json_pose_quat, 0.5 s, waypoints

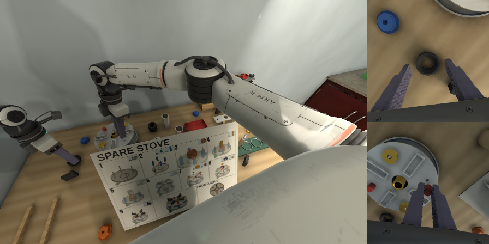R 535 87 936, -8 18 -98, -92 -40 0, 15. L 561 327 865, 0 0 -100, -78 -62 0, 66. Base. Head -24 49. Camera 142 -31 1368, 60 -27 -75, -41 -91 0
{"right": {"position": [0.535, 0.087, 0.936], "rotation": [0.054, -0.831, 0.547, 0.087], "gripper": 0.015}, "left": {"position": [0.561, 0.327, 0.865], "rotation": [0.000, -0.900, 0.436, 0.000], "gripper": 0.066}, "base": [0.000, 0.000, 0.000], "head": [-0.418, 0.849]}

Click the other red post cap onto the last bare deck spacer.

{"right": {"position": [0.537, 0.089, 0.921], "rotation": [0.056, -0.831, 0.547, 0.085], "gripper": 0.000}, "left": {"rotation": [-0.001, -0.900, 0.436, -0.003]}, "base": [0.000, 0.000, 0.001]}
